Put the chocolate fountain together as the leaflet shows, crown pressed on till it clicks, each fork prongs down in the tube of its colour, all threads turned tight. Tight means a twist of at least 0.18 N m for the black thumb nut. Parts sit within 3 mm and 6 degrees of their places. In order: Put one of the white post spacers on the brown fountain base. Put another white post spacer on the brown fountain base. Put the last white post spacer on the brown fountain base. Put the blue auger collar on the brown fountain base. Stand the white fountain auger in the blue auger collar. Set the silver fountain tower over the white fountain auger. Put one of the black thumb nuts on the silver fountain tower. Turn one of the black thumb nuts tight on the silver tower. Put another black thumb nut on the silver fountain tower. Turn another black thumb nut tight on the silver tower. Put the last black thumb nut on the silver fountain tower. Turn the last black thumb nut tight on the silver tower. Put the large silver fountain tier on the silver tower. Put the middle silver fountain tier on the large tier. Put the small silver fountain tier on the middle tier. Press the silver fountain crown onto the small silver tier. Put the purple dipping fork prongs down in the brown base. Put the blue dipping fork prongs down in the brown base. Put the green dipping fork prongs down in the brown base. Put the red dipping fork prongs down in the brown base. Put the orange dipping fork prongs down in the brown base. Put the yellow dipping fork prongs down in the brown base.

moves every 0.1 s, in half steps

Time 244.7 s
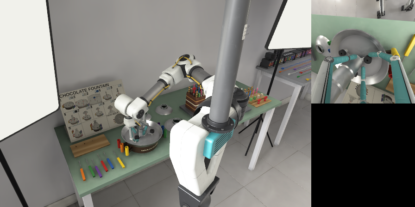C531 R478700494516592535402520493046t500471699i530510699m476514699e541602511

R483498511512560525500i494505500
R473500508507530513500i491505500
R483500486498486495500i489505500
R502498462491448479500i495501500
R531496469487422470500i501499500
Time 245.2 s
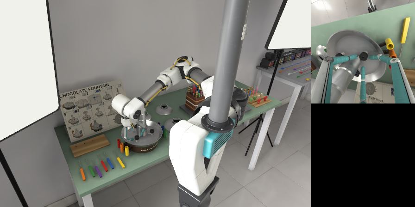C531 R475700494516592535401513511043t500471699i522516699m476514699e539604510

R546496491488418468500i503498500e531478510
R531498514491442479500e527478508
R502498522496478491500i501499500e510488503
R483498514503522506500
R481496501509554521500
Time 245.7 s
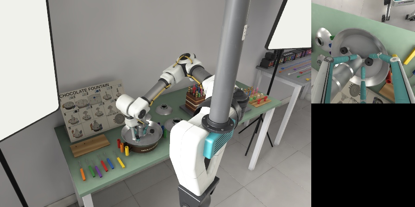C531 R479700494516592535407527473045t500471699i527512700m476514699e542601511

R488496501513574530500
R490498506515580531500
R481500510513562523500i493504500
R471500507507532513500i490504499
R483498486498486495500i488504499e479492493
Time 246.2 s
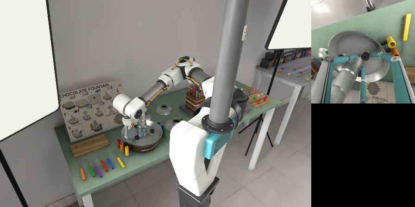C531 R475700495516592535402510518045t500471699i526515700m476514699e540605511

R505496462491446479500i495501499
R531496467487422470500i501499500
R544496490487418470500i503498500
R530498516491442479500
R503498524496476491500
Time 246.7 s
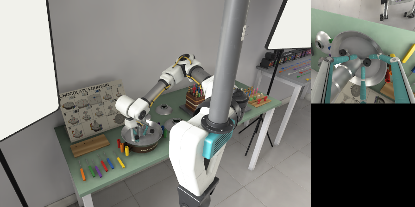C531 R480700492516592535408526472044t500471699i524514699m476514699e542602511

R485498515503520506500
R479498500509556521500e488508496
R487498500514576528500
R490498506515580531500
R481498510512560525500
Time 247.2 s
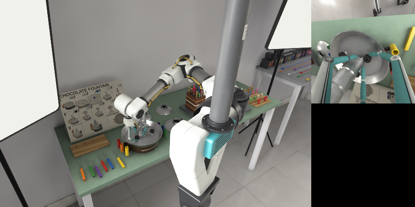C531 R478700494516592535401516505047t500471699i532510699m476514699e541603511

R473500508507532513500i491505500
R485500490498486495500i489505500
R504498468492452482500
R514496466492452482500i500499500
R510496478i503498500
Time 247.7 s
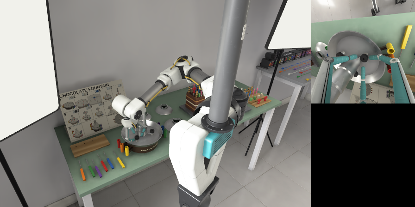C531 R476700492516592535402518498043t500471699i521516699m476514699e539604510

hold
R500498496501498498500
hold
hold
R500504500489486499500t500504500i496498500m503498500
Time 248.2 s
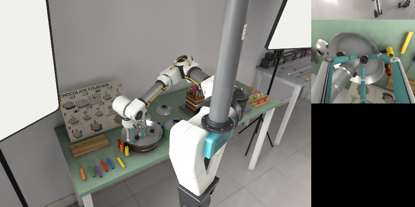C531 R476700491516592535402520494044t500471699i524514699m476514699e539604510

R502510501478470499500
R504510502471458503500t500504500m503498500e563496518
R505506503472452505500t500503499i496497499m504498499
R504502502477452506500t500509498i488493497m512493497
R504500502480458503500t500503501i498499501m502499501
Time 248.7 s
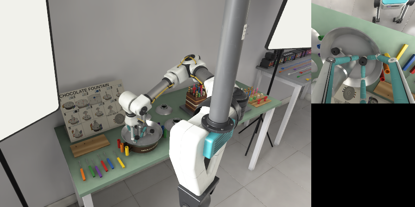C531 R476702491507597522408515464028t500479698i517510698m483510698e550603513

R500498500487472502500t500502501i502501501m497502501
R501498498493486501500i497498499m504499499
R499498497t500511496i484490494m516491495
Rt500519493i475485490m525485491
Rt500519493i476486490m525486490
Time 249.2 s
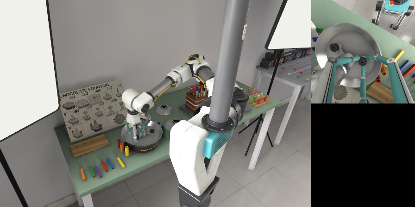C531 R476703491504599516413511451022t500482698i514508698m485509698e553603514

R499496497502504501500
R498496499501524503500i477488490
R498496499503546504500t500514496i480490493m521488492
R498496499503562504500t500511497i483493495m516490494
R499498497503568504500i482494494m515489494e494506499
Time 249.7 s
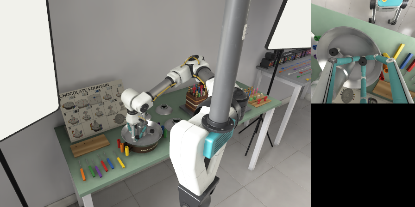C531 R476703491505599516406510466021t500483698i515506698m486510698e553604514

R499498497502570505500i481494494
R499498497503572506500m515488494
R499498497503572506500
R498498499504568505500t500508497i486495495m512491495e494504499
R499498497503546504500t500503500i495498499m504497499
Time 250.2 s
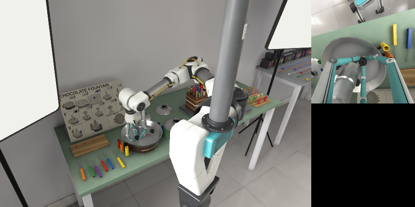C531 R476703491509599514403506523022t500482698i515507699m485509699e551606513

R501498498502524501500t500499500i501500500m500501500
Rt500499500i501501500m499501500
R501498498t500498500i502501500m499501500
Rt500498500i501501500m498500500
Ri501501500
Rt500500499
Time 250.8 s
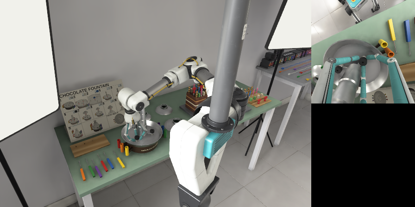C531 R476703491510599514406505534028t500479698i518509699m482511699e550606513

R499498497500496500500t500499500i502502500m499500500
R500498496502472496500t500498501i502502500m498500500
R501498494504442493500i502502500
R503496495499418493500
R502496496495404493500t500499500e520490504
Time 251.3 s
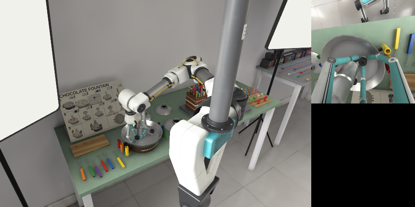C531 R476703491508598517400509500033t500477699i520511699m480511699e550605513

R503496499492402493500i500501500
R503498499495408493500t500502500i498500500m502499500
R502498496498436495500t500504500i496498500m504498500
R500498496499468497500
Rt500504500i497498500m503498500
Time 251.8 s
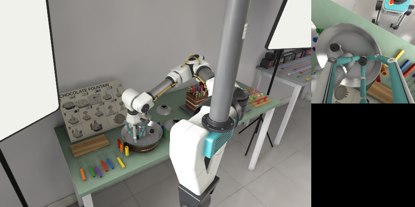C531 R476702491504598517413511452026t500480699i517509699m483510699e553604514

Rt500504499i496498499m505497499
Rt500511496i486492495m515492494
Rt500518493i477487490m524487489
Rt500519493i477487490m525486489
R499496497500502500500
R499496497502514501500e502496501
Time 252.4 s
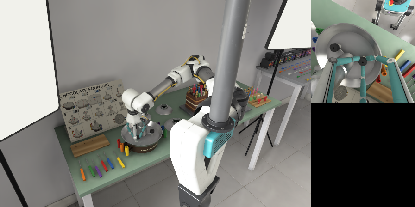C531 R476703491504599516413511453021t500483698i514508698m485509699e554604514

R499496497501530503500
R499496497501542503500
R499496497501546503500
R499496497503548504500t500511497i483494495m516488494
R497496496503548504500
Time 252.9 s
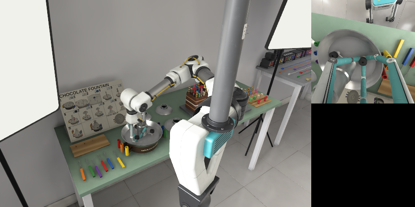C531 R476703491506599516402509482021t500483698i515507698m486509699e552604514

R499496497503548504500i483495494e494500499
R499498497503546504500m516488493
R499498497503546504500
R499498497503546504500
R498496499503548504500
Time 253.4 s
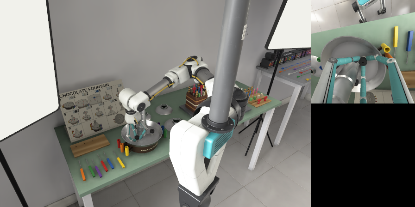C531 R476703491509599514402507516022t500483698i515508698m485509699e551605513

R498496499503546504500
R499496497503532504500
R499496497502516501500
hold
Rt500512496i482494494m518487492
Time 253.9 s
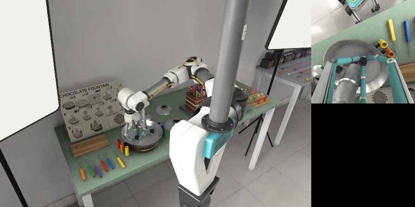C531 R476703491511599514406505534022t500483698i515508698m485509699e550606513

Rt500514495i479493492m521486490
Rt500516495i477491491m523484489
Rt500517494i475491490m525484488
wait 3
Rt500508498i487495496m513491495
Rt500499500i500500501m500500501
Ri501500500m499500500
R499496497t500499500i501501500m499501500
Rt500499500i501501499m499501499
Rm499501499
Rt500499500i501501500
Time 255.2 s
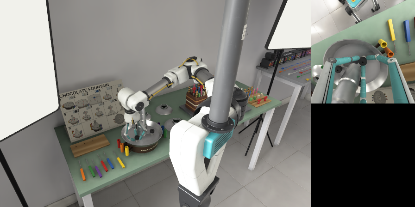C531 R476702491510598514406505533027t500480698i517509698m483511699e550606513

hold
R501498498501484498500
R500498496503458495500i501501500m498501500
R502498496502430492500t500499500e500488500
R502498496497410494500i501501500
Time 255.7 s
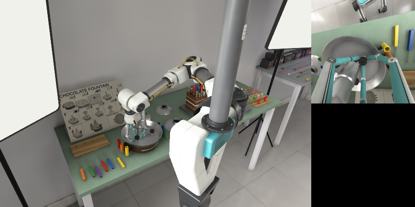C531 R476702491509598517401508507030t500479698i518510699m481512699e550605513

R502496496492402493500i501501500
R504498497492402493500t500499501i501501501m499500501
R504498497497422494500t500502501i497499501m503498501
R502498496497452496500t500503501
Rt500504500i496498500m505497500
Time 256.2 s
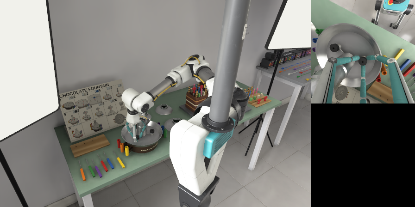C531 R476702491503599516413511452027t500480700i516510700m483510700e553604514

Rt500504499i496497498m505497498
Rt500509497i489493496m511493496
Rt500514495i482489493m517490493
R499496497502514501500t500514495e494492499
R498496499503536504500
